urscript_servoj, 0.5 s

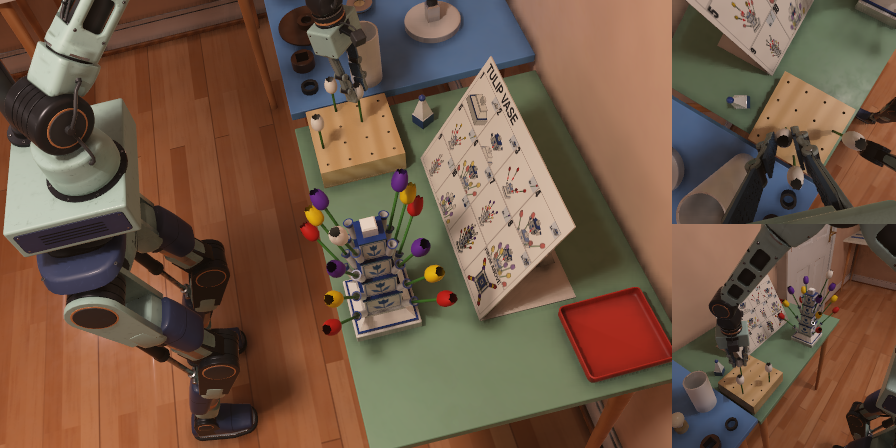R joints -36 48 -15 93 2 35 70, 557 199 108, 14 -12 -98, -71 -71 -2, 27. Torso joints 412. Base. Camera 437 -905 1212, 1 57 -82, 97 -20 -13
servoj([-0.6270, 0.8434, -0.2570, 1.6189, 0.0360, 0.6180, 1.2223])
rq_move(206)
set_torso([0.412])
set_base([0.000, 0.000, 0.0000])

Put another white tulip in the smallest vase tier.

servoj([-0.5714, 0.6741, -0.2605, 1.6694, 0.0245, 0.7237, 1.1301])
rq_move(215)
